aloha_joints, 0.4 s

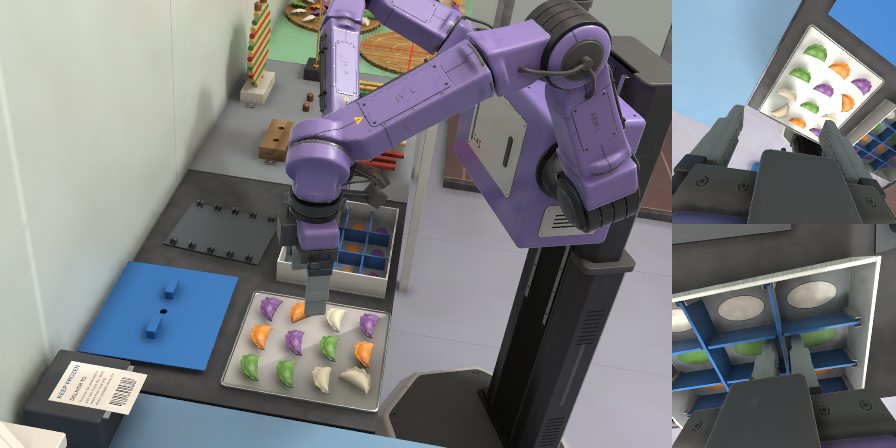R joints 119 29 48 122 82 64 -94, 383 -99 29, 0 0 -100, -37 -93 0, 18. L joints 156 6 -4 95 16 -72 17, 520 297 227, 0 0 -100, 0 -100 0, 89. Torso joints 683. Base. Camera 726 1117 926, -23 -79 -57, -97 22 9
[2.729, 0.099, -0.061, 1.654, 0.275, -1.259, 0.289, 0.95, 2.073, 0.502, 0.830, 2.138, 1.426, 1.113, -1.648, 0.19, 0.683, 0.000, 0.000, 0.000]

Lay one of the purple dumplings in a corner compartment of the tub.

[2.677, 0.050, 0.050, 1.755, 0.194, -1.021, 0.166, 0.63, 2.198, 0.592, 0.859, 2.182, 1.513, 1.216, -1.773, 0.19, 0.683, 0.000, 0.000, 0.000]
